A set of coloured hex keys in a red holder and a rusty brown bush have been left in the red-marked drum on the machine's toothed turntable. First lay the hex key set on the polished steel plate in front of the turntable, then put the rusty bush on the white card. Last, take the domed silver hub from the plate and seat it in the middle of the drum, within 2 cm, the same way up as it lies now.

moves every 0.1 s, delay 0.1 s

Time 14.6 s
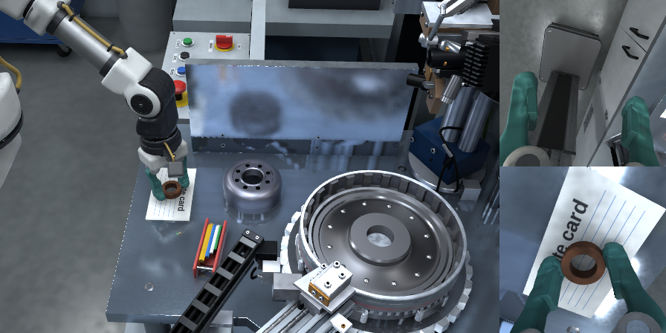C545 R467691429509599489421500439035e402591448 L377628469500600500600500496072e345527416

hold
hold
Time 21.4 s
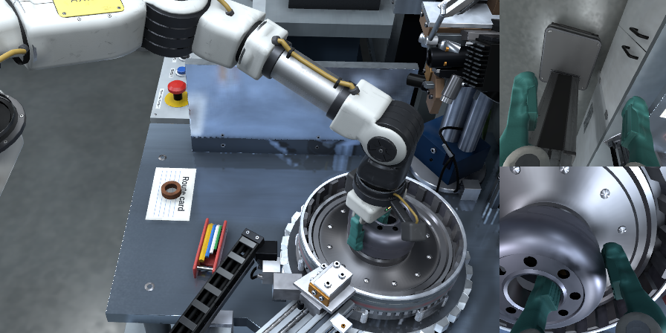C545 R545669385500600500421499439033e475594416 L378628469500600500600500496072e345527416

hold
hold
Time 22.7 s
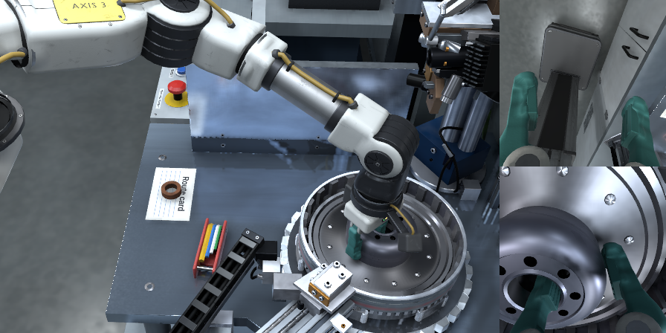C545 R545674385500600500421500439033e476597414 L378628469500600500600500496072e345527416

R499497499
hold
hold
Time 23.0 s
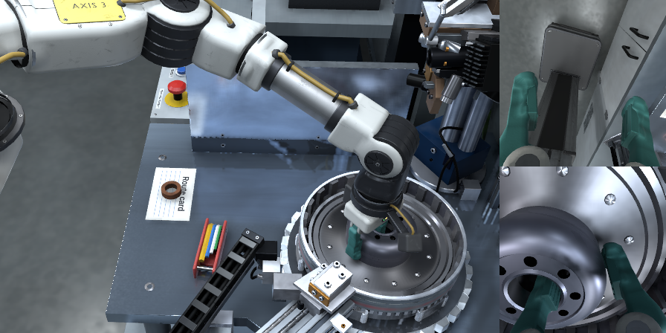C545 R545674385500600500421500439033e476597414 L378628469500600500600500496072e345527416

hold
R498497499
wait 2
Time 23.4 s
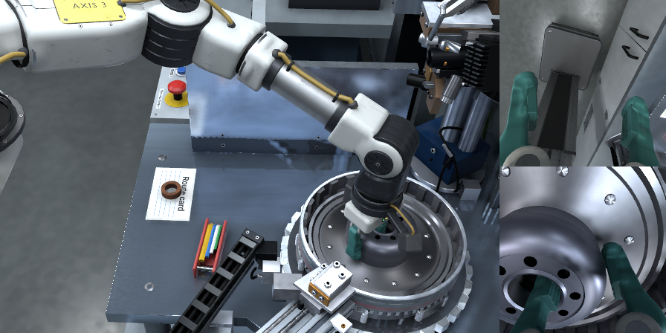C545 R545674385500600500421500439033e476597414 L378628469500600500600500496072e345527416

hold
R499498499500500500519
hold
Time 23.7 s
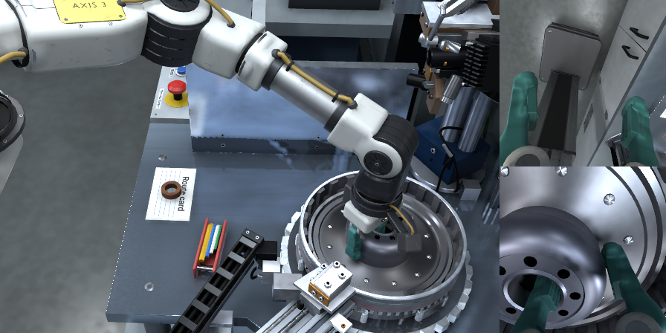C545 R545674385500600500421500439033e476597414 L378628469500600500600500496072e345527416

hold
hold
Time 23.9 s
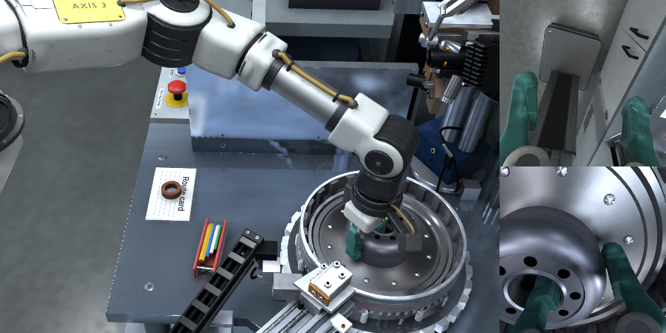C545 R545674385500600499421499439033e476597414 L378628469500600500600500496072e345527416

hold
hold
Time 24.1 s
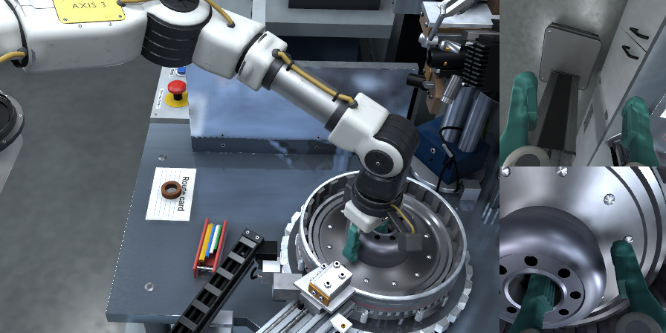C545 R545674385500600499421499439047e476597414 L378628469500600500600500496072e345527416

R499498499
R499492499
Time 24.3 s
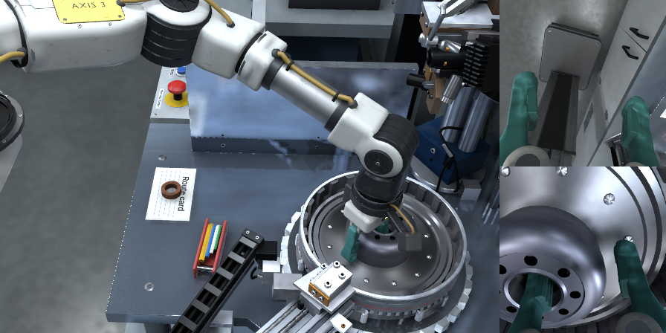C545 R545674385500600500421500439052e476597414 L378628469500600500600500496072e345527416

R498484499
R496474500
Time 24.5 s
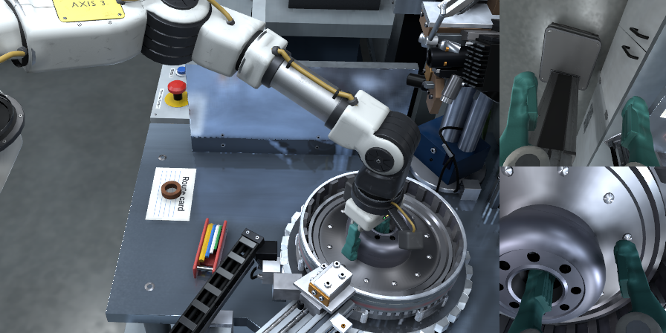C545 R545672385500600500421500439052e476596414 L378628469500600500600500496072e345527416

R491468501
R480465504
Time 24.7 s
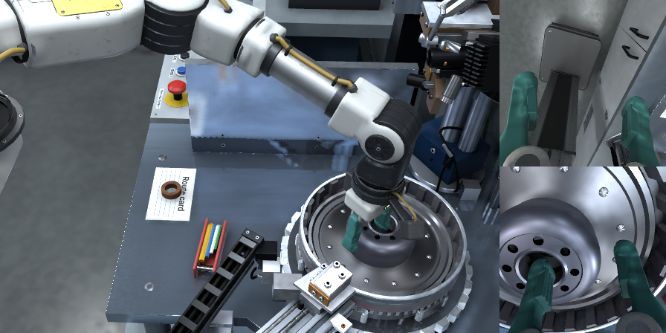C545 R544666385500600500421500439052e475593416 L378628469500600500600500496072e345527416

R470466506
R466469507
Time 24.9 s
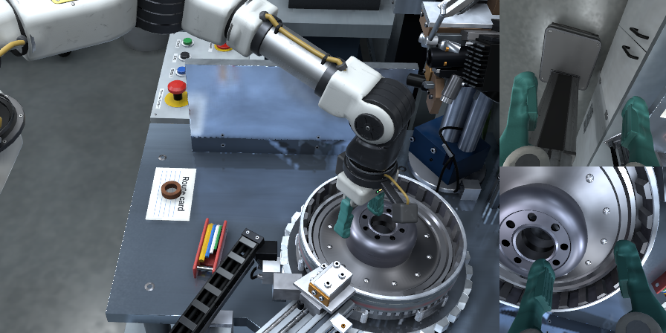C545 R539659386501600500421500439052e472589421 L378628469500600500600500496072e345527416

R467473507
R474480505
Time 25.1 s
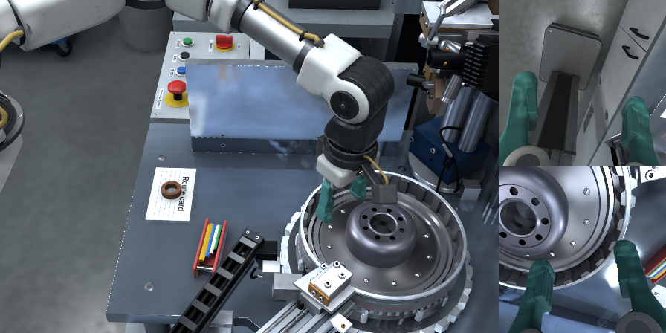C545 R532653388501600500421501439052e467584427 L378628469500600500600500496072e345527416

R483488503
R491494501
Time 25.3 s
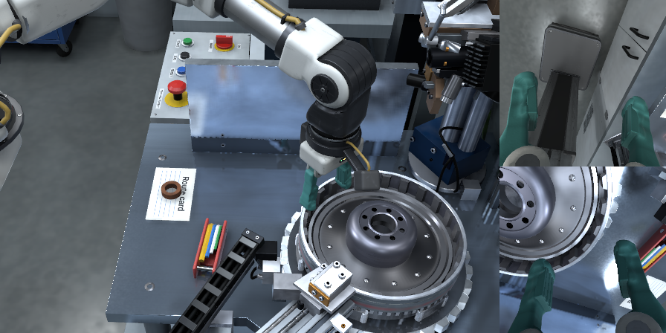C545 R527649389501600500421500439052e463581431 L377628469500600500600500496072e345527416

hold
hold
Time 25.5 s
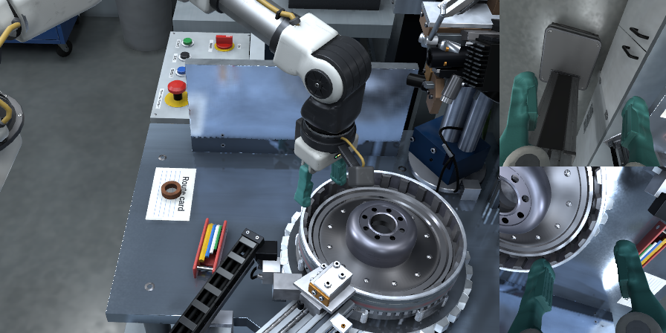C545 R526648389500600500421500439052e462580432 L378628469500600500600500496072e345527416

hold
hold
hold
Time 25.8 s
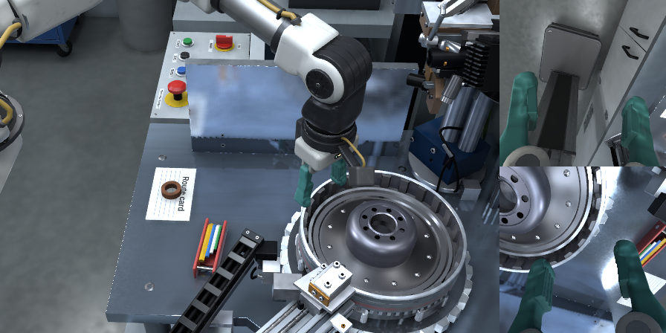C545 R526648389500600500421500439052e462580432 L378628469500600500600500496072e345527416

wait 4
R498498499
hold
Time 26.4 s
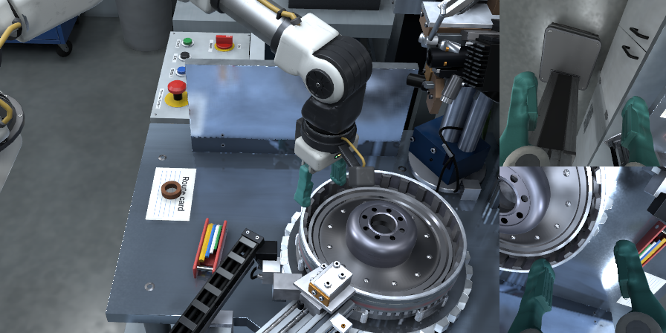C545 R526648389500600500421500439052e462580432 L378628469500600500600500496072e345527416

hold
hold
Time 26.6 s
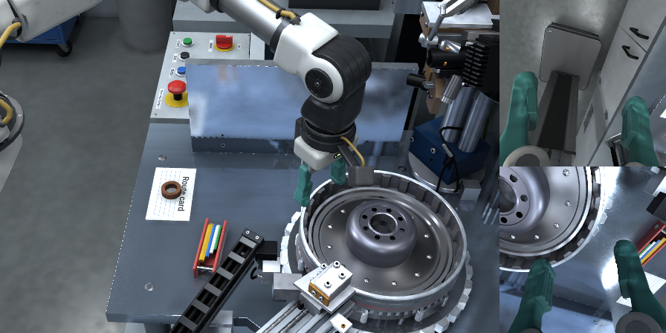C545 R526648389500600500421500439052e462579432 L378628469500600500600500496072e345527416

hold
hold
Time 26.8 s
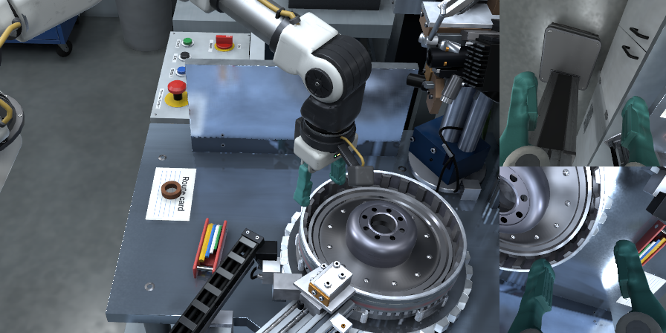C545 R526648389500600500421500439052e462579432 L378628469500600500600500496072e345527416

hold
R499499499
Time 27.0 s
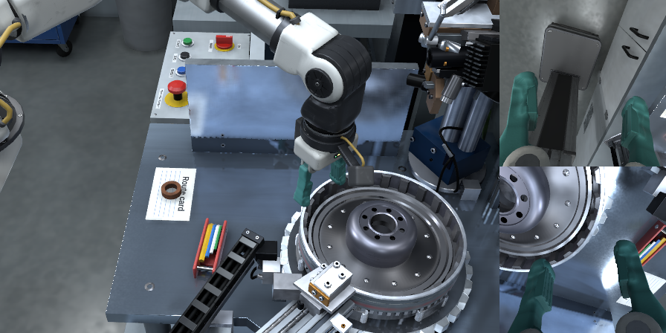C545 R526648389500600500421500439052e462579432 L378628469500600500600500496072e345527416

hold
hold
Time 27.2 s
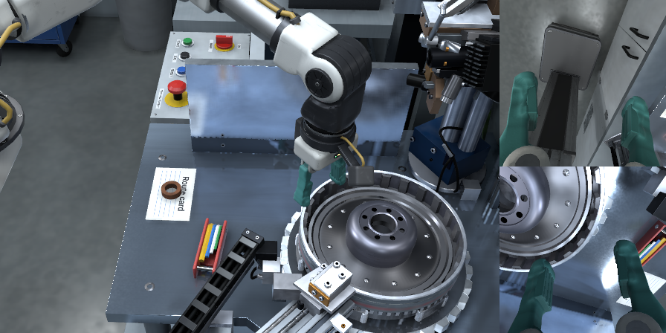C545 R526648389500600500421500439052e462579432 L378628469500600500600500496072e345527416

done
